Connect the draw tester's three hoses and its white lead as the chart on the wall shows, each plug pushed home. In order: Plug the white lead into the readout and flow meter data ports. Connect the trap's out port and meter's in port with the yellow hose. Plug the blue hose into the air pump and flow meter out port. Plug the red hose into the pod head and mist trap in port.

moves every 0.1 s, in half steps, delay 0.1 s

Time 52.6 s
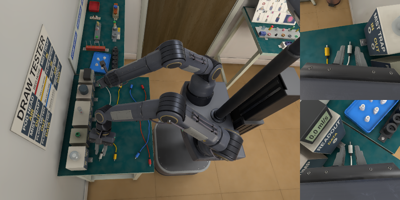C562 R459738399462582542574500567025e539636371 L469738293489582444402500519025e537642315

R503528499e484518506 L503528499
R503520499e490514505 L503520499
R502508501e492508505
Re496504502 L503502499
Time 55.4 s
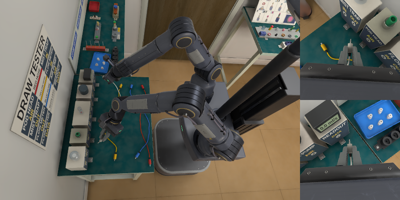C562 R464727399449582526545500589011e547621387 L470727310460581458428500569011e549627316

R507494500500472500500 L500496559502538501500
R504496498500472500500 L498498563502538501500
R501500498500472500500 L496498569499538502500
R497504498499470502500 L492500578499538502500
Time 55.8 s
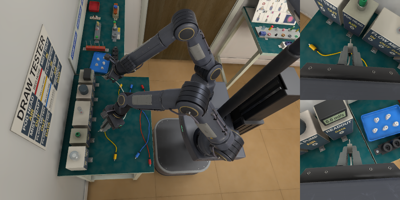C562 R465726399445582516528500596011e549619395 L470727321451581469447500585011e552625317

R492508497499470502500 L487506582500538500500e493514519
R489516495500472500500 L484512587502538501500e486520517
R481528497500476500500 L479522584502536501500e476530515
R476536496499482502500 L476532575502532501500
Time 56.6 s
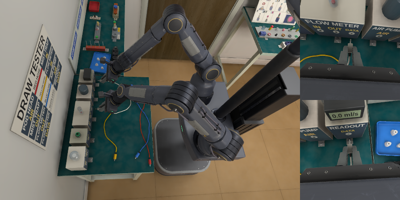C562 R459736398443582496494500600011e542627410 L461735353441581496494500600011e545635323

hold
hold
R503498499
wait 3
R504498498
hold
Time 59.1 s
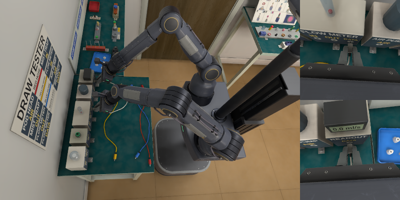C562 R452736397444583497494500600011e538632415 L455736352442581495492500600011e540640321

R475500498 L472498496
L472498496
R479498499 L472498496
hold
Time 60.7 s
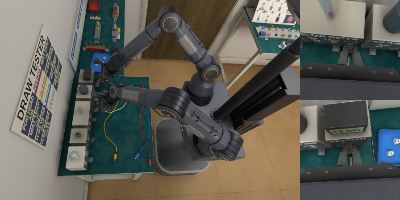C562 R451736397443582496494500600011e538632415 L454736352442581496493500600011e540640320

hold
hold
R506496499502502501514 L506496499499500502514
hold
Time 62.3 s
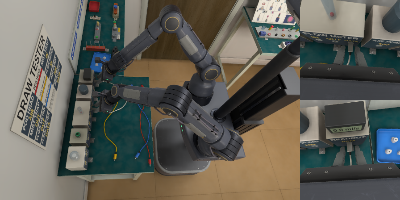C562 R453733397443582498496500600025e540630414 L455734352440580495492500600025e541638321

R545450493500530500500 L531456441501488498500
R548460493501536498500e537458428 L536462423501482498500e531454470
R545474493501538498500e528470427 L539472411501478498500e532458476
R537488495501538498500e517484437 L537480410501476498500
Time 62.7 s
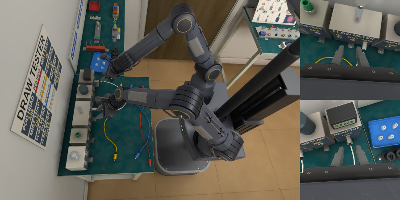C562 R462724396444582510518500598032e548620404 L462725338442581489481500598032e547629315

R531496496500538500500e509494446 L536486411498474499500
R528502497500538500500 L534494422498470499500
R525502497501538498500 L531498437501468498500
R524504496501538498500 L529500447501466498500
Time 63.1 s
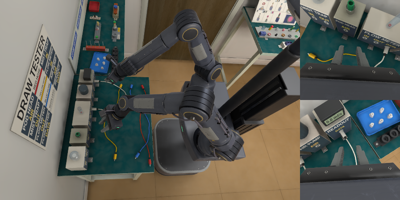C562 R468723396448582523542500591032e551618392 L468723322445581479464500593032e553622312

R522504495500538500500 L528502454500466500500
R521504497500538500500 L525504461498466499500
R521506497500538500500 L523506465499466497500
R521506497500538500500 L521506468501466498500
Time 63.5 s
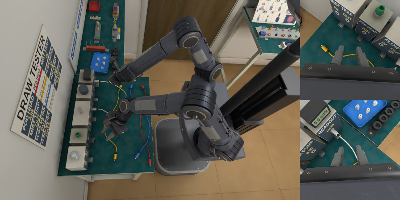C562 R473724395459583539569500573032e551619384 L474724311454582465439500579032e555621312

R520506499500538500500 L521508471500466500500
R520508499500538500500 L522508474500466500500
R520508499500536500500 L521508475500468500500
R518508498498538499500 L521508475500468500500
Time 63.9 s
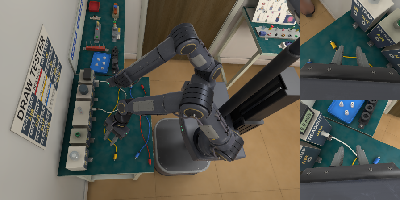C562 R477726395472583548586500550032e549622378 L479726305465582455421500562032e553623314

R518508498498538499500 L520508477500466500500
R518510498500538500500 L519508479501466498500
R518508498500538500500e477522499 L519510481501466498500
R517508499500538500500e473522516 L519510481500466500500
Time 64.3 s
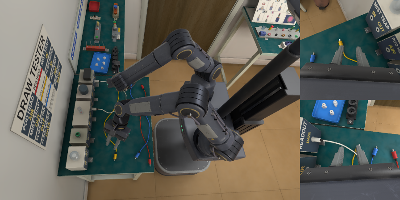C562 R480729394487583554597500523032e546626375 L483728300478583448408500540032e551625315

R517510499500536500500e473522516 L518510483500468500500
R518510498500536500500e474522514 L517510485500470500500
R517508496500534500500e476520515 L517508485500470500500
R513506499500528500500e480518516 L513506487500476500500
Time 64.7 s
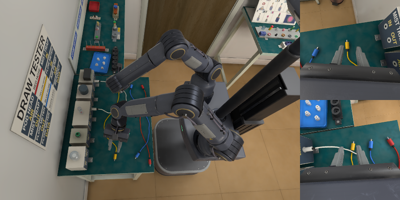C562 R484731393502583556600500496032e540630378 L486731296490583445401500517032e548628316

R510504499498520499500e485514512 L508504491500484500500
R507502500498510499500e491508506 L507502497
L503500499500498500500
L502498501
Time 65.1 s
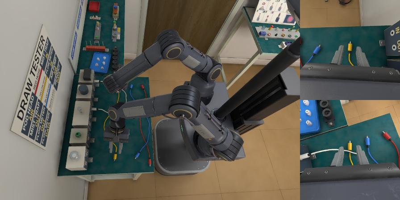C562 R485732393510583554599499483032e538633381 L488732295496583444400500507032e547630316

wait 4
L502498501
hold
hold
hold
R506504509502504501493 L501502498500500500493
R513510520502506501500 L500506496
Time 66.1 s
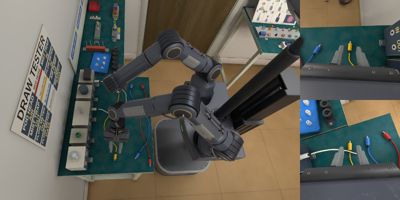C562 R485732393509583554599499484032e537633381 L487732295496583444400500507032e546630316

R519518529500508500500 L502508494
R522524533500508500500 L502510494
R516530523500506500500 L502512494502502501500
R511534512500504500500 L500514493
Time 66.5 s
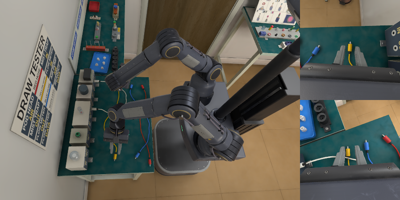C562 R489736399512583554598500478025e537633383 L487734294497583444400500507025e545631316

R505530503 L501516491
R502522501 L500518493
R496510495 L500520496
R493502488 L501520498
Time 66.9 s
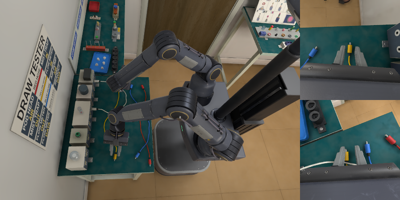C562 R490742401513583554597500477025e534636382 L487737293496583445400500507025e544633315

R489500481 L503518499
R487500480 L503516499
R487498480 L503516499
R488500482e491514503 L503514499e493514510
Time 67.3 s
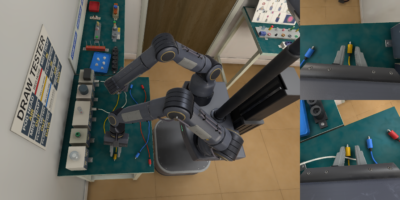C562 R487743397513583554597500477025e533638381 L487742292496583445400500507025e542635316

Re491512511 L500510500
R499504502 L500508500
R503510507 L503506499
R505516508 L503504499
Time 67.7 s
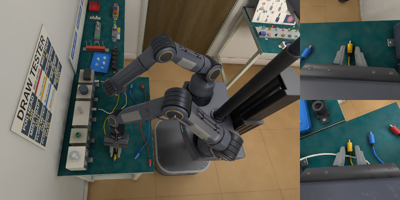C562 R485743395513583554597500477025e532640382 L487745292496583445400500507025e541637318

R503510507
hold
hold
hold
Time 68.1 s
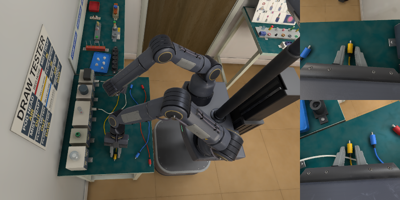C562 R485746396513583554597500477025e531641382 L487745292496583445400500507025e541637318

R503500499500500500475 L503500499500502500475
hold
hold
hold
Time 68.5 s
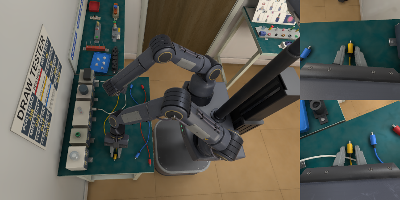C562 R485746396513583554597500477025e531641382 L487745292495583445400500508025e541637318

hold
hold
hold
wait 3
R509490504500494500500 L500484500
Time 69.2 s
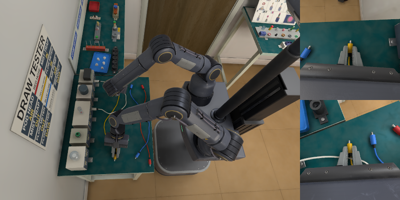C562 R485746396513583554597500477011e531641382 L487745292495583445400500508011e541637318

R518480505500484500500 L500468500500502500500
R528470501500476500500 L499450502500510500500
R534468496500468500500 L496444500500518500500
R540474490500464500500 L493450500500524500500
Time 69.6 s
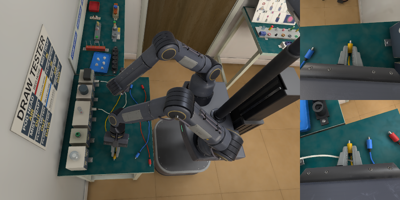C562 R489742397507583555599500487011e535636382 L486740292494583445401500511011e544633316

R540480486500464500500 L490462501499528502500
R539482480500464500500 L490472501499530502500
R537486476500464500500 L490480501500530500500
R533486471500462500500 L490486501500530500500
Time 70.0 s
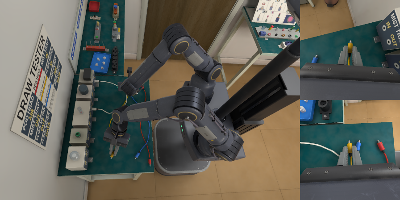C562 R497738394492583555599500514011e544626382 L484731292482583447405500531011e549627313

R526486467500462500500 L490488501500530500500
R521486461500464500500 L490488501499532502500
R514484457500464500500 L490492501499530502500
R509484453500462500500 L490492501500530500500
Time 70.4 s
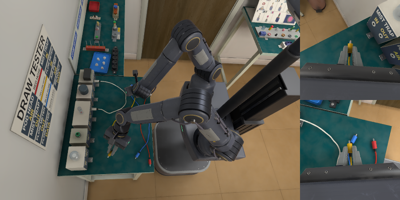C562 R503735387477583551591500542011e551620381 L482728293471583452415500552011e552623310

R504484450500464500500 L490494501500530500500e508490488
R499482447500464500500 L488494500500530500500
R495482442500462500500 L487494501500530500500
R488484442500464500500 L489496502500528500500
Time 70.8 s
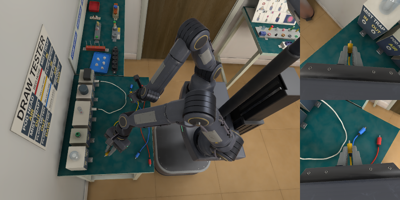C562 R503731376464583542576500566011e556617380 L479727293460583460429500570011e554621307

R481486440499464502500 L487496501501530503500
R472488437499462502500 L487496501501530503500
R465490437500462500500 L487498501500530500500
R456492438500462500500 L487500501500530500500
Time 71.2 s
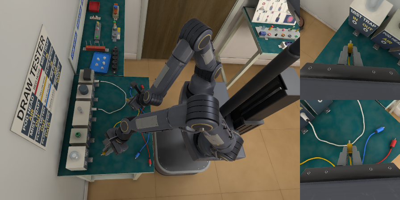C562 R499729362453583531555500584011e557616378 L476727293452582470446500584011e555619302

R449496439499462502500 L486502500500530500500
R439498437499462502500 L486504503500530500500
R428500434500462500500 L482504502500530500500
R421506435500462500500 L479510503502530501500
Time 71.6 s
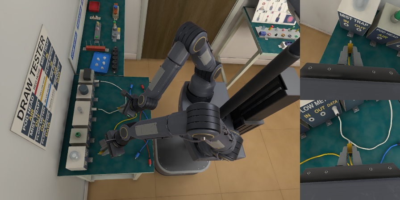C562 R488728349446583516529500596011e553620378 L473727293447582481467500594011e555620296

R417512437499464502500 L478516500501530503500
R418520442499468502500 L476524501499528502500
R426528452499474502500 L473530501500522500500
R449530472497484501500 L477528502500512500500
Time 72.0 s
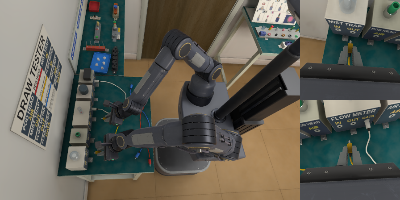C562 R470731335444583502502499600011e542630377 L467731293443582493488500599011e551623288

R468528487497492501500 L486522500500506500500
R486516496499496502500 L495510504
R498504499 L500502500
hold
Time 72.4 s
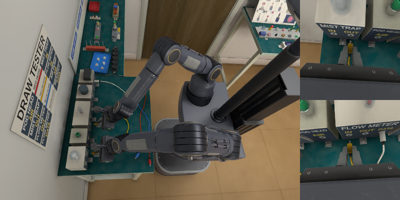C562 R461736330444583497494500600011e535637376 L463736293443582497495500600011e547628285

hold
hold
hold
R501498503
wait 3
R496500502501500503500 L496500502
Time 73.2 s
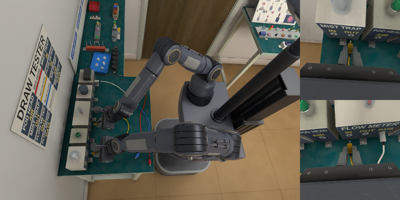C562 R461736330444583497494500600011e536637376 L463736293443582497494500600011e547628285

R490500501 L490500501
R486500500 L487500499
R487498501499500502500 L488498500
R490498501 L490498501
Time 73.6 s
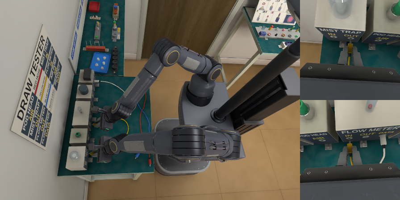C562 R459737330443582497494500600011e535638376 L461737293443582497494500600011e546630284

R492498502 L492498502
R490498501 L490498501
R488498500 L488498500
R486498500 L486498500
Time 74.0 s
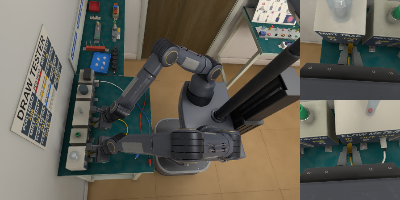C562 R457737330443582497494500600011e534640376 L459737293444583497494500600011e545631281

R483498501 L481498500
R478498500 L477498499
R476498501 L474498500
R471498500 L472498499
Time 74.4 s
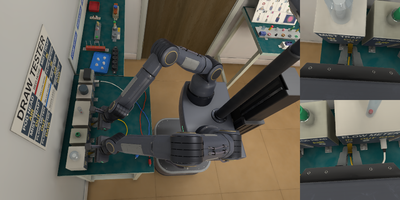C562 R457737330444583497494500600011e533641377 L459737293445583497494500600011e544633279

R467498500 L468498498
R465498499 L465498499
R462500499 L461498498
hold
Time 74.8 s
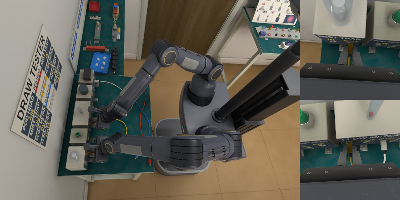C562 R455736330445583497494499600011e531643377 L458737293446584497494500600011e543634278

R467498500
hold
hold
R483498501 L484496499
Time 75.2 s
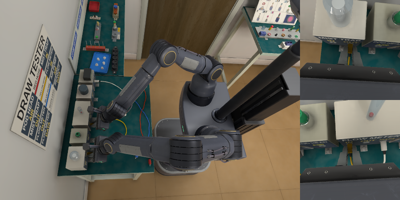C562 R455736330445584497494499600011e531643378 L457737293446584496494500600011e543635277

R497498501 L497496501
R502496501 L503496499
R504496500 L504496500
R503496502 L504496500
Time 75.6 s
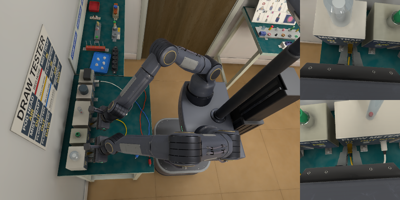C562 R455737330443582496494500600011e532641377 L457737293444583497494500600011e544633280

hold
hold
R504496500502500501514 L504496500499500502514
hold
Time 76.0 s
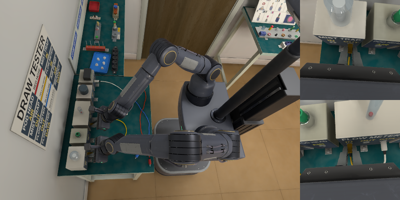C562 R455737330443582496494500600011e533640377 L457737293443582497494500600011e544632281

R506496502
hold
hold
hold
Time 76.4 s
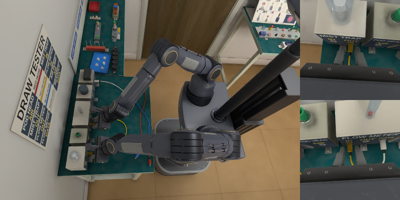C562 R456736330442582497494499600025e533640377 L458736293443582497494500600025e545631281

hold
hold
R508480505499504502507 L506488502500500500507
R516460515500508500500 L509478501500498500500
R531448537500518500500 L516468501500496500500
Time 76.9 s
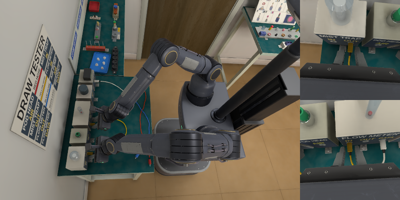C562 R456735331442582497495500600025e534639377 L458736293443582497494500600025e545631281

R540448557498530499500 L524464504500494500500
R543454566498536499500e539452513 L534458506500490500500
R544462571501538498500 L546458506501486498500
R543470570501538498500 L553460506501482498500e539460528
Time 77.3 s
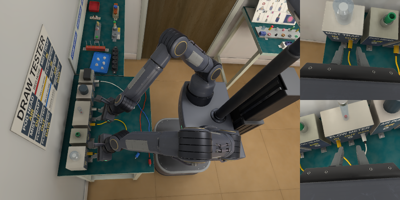C562 R464724341443582508514501599032e542628380 L463728293443582494490500599032e551625281

R540478567499538497500 L557466504498480499500e540460533
R536486562501538498500 L558472506498478499500e539466528
R537490557501540498500 L559478505501476498500e537472524
R535496553500538500500 L557486504501476498500e530478524
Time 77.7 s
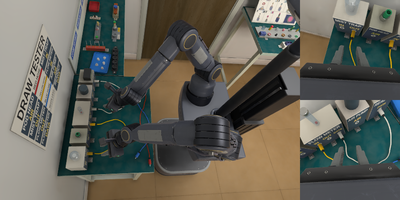C562 R472720355449583523542500591032e548622383 L475721294445583486475500597032e560616287

R532500549500538500500 L554494504498476499500e524484522
R533504548499540497500 L553500506498476499500e518488524
R533506545499538497500 L550504504501478498500e514490523
R532508542500538500500 L547508504501478498500e509492523
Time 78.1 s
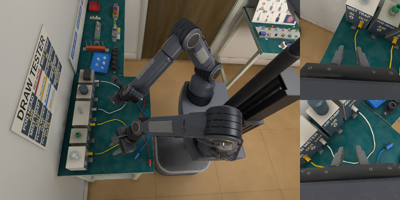C562 R479720366458583537566500575032e550620383 L486719295449583477458500591032e566612292

R532510539500538500500 L547510504499476497500
R532512539500538500500 L547512504501476498500
R529512540500538500500 L544514505500478500500
R530514538498538499500 L544516505500478500500
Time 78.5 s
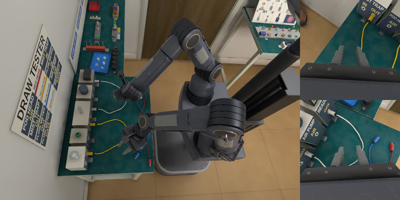C562 R486722375471583547585500553032e550620383 L496721296455584469443500582032e568611297

R529514536498538499500 L544518505501476498500
R530514534500536500500 L546518503501476498500
R528516535500536500500 L543518504500478500500
R529518536498538499500 L543520504500478500500
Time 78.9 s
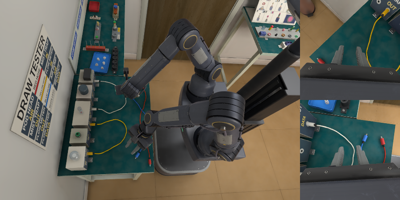C562 R492725383485584553596500527032e548622383 L506725297461584462429499571032e568611302

R530518534498540499500 L541520503501478498500
R528516530500536500500 L535518501499482497500
R526516529500534500500 L529514502500484500500
R521514523500528500500 L522510502500488500500
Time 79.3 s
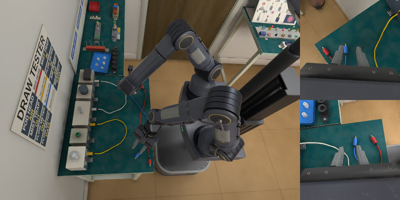C562 R498729390501584554600500499032e545623385 L514730297469584457419500559032e567612307

R515510517500520500500 L516508501500492500500
R509504508
R505500503500502500500 L504500500
hold
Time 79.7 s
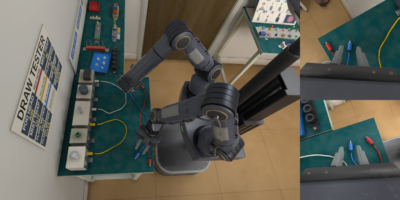C562 R501732394509584553599500483032e544625386 L517732298471584455415500553032e567612309

hold
R502508504500500500493 L498508496501500498493
R503520509 L495520492
R503532514 L493532488500498500500
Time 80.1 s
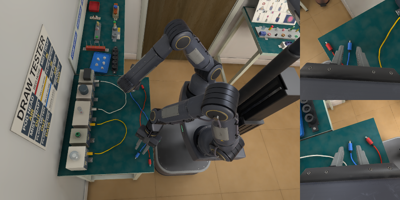C562 R501733395509584553599500483032e543625386 L517732297472585455415500553032e566613309

R503538514 L495538490
R503542509 L498540492
R503538502 L500536496
R503530499 L503528499
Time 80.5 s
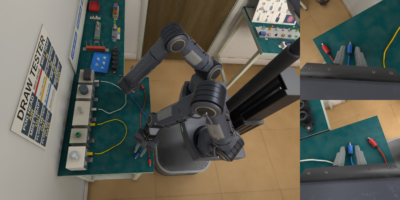C562 R502741397509584553599500483025e540629385 L516741295472585455415500553025e560618314

R501518498 L502518501
R503508499 L502510501
R502502501
hold
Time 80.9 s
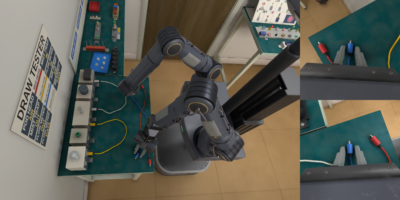C562 R502746397509584553599500483025e537632384 L516745295472585455415500553025e557621318

hold
R502500501500500500475 L502498501500500500475
hold
hold
hold
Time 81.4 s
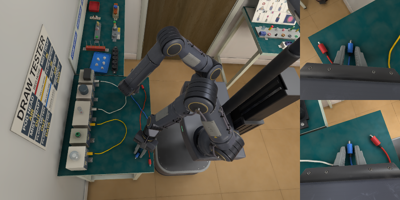C562 R502746397509584553599500483017e537632384 L516745295472585455415500553025e557621318

hold
hold
hold
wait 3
R501478498500496500500 L500488500
